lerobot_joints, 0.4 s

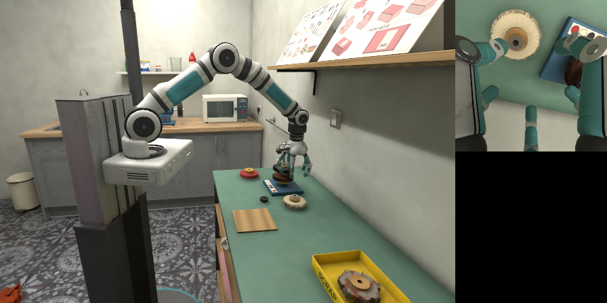R joints -30 47 82 4 48 -47, 604 335 985, 2 7 -100, 26 96 7, 96, tips 0 -55 147, 52 -17 147, 33 46 147, -33 46 147, -52 -17 147. Torso joints 784. Base. Camera 493 -767 1413, -17 94 -30, 98 18 0
{"j1.pos": -30.4, "j2.pos": 47.2, "j3.pos": 82.0, "j4.pos": 4.1, "j5.pos": 47.9, "j6.pos": -47.3, "grip.pos": 61, "thumb_x.pos": 0.0, "thumb_y.pos": -54.6, "thumb_z.pos": 147.3, "index_x.pos": 52.4, "index_y.pos": -16.8, "index_z.pos": 147.1, "middle_x.pos": 33.3, "middle_y.pos": 45.7, "middle_z.pos": 147.2, "ring_x.pos": -33.4, "ring_y.pos": 46.0, "ring_z.pos": 147.1, "little_x.pos": -52.3, "little_y.pos": -16.9, "little_z.pos": 146.8, "t1.pos": 783.7, "forward.pos": 0.0, "left.pos": 0.0, "turn_left.pos": 0.0}

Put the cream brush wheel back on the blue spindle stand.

{"j1.pos": -29.1, "j2.pos": 54.4, "j3.pos": 79.5, "j4.pos": 0.2, "j5.pos": 45.2, "j6.pos": -7.9, "grip.pos": 76, "thumb_x.pos": 0.0, "thumb_y.pos": -68.9, "thumb_z.pos": 147.0, "index_x.pos": 65.2, "index_y.pos": -21.5, "index_z.pos": 147.1, "middle_x.pos": 40.0, "middle_y.pos": 55.7, "middle_z.pos": 147.1, "ring_x.pos": -40.0, "ring_y.pos": 55.9, "ring_z.pos": 147.0, "little_x.pos": -65.2, "little_y.pos": -21.6, "little_z.pos": 146.9, "t1.pos": 783.7, "forward.pos": 0.0, "left.pos": 0.0, "turn_left.pos": 0.0}
